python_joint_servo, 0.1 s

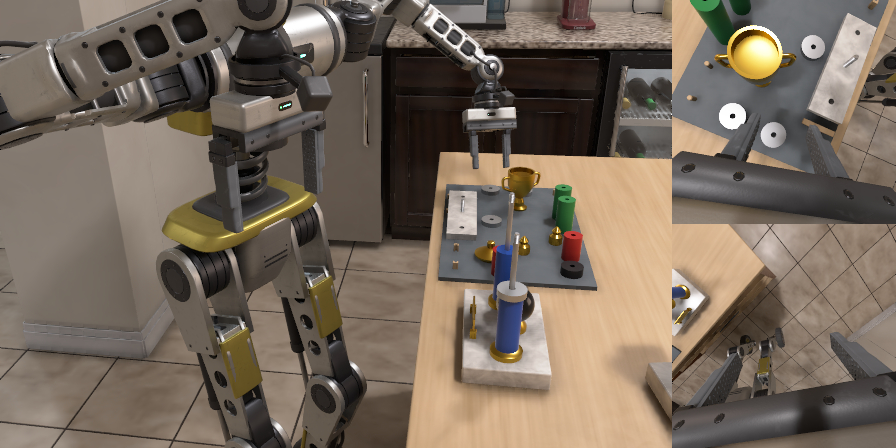R joints 115 66 -90 105 -74 109 -139, 393 -320 367, 0 0 -100, 0 -100 0, 110. L joints 71 118 -111 95 -50 50 -95, 189 550 87, 29 -31 -90, -74 -67 0, 58. Torso joints 465. Camera 886 -790 668, -59 68 -44, 76 65 -3
right.servo_j([1.999, 1.147, -1.571, 1.824, -1.291, 1.900, -2.417])
right.gripper.move(0.110)
left.servo_j([1.242, 2.052, -1.932, 1.658, -0.880, 0.867, -1.664])
left.gripper.move(0.058)
torso.move(0.465)

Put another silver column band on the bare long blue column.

right.servo_j([1.999, 1.149, -1.571, 1.825, -1.292, 1.900, -2.418])
left.servo_j([1.325, 1.985, -2.075, 1.520, -0.779, 0.874, -1.837])
